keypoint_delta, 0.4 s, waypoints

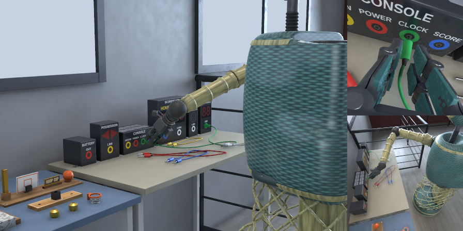R -112 452 2168, -56 70 44, 63 0 78, 19. Base. Camera 515, 0 15 99, 100 0 0

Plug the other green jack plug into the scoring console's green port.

R497500502512500515488500484 B500500500
